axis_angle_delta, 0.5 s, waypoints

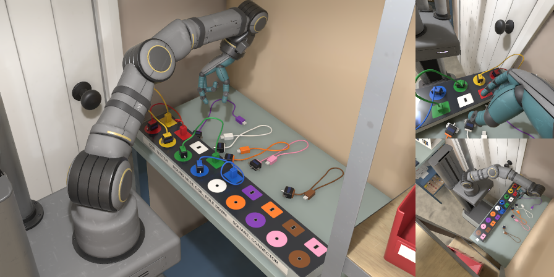R 457 143 1026, -20 -44 -87, -62 75 -23, 21, tips 13 16 105, 13 63 105, 5 36 62. Base. Camera -250 -710 1838, 48 59 -65, 78 -62 1

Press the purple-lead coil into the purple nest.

position: 0.1 0.0 -2.6; rotation: -0.33 0.83 -0.45 3.3; thumb: 0.0 0.0 0.0; index: 0.0 0.0 0.0; middle: 0.0 0.0 0.0
base: 0.0 0.0 0.0
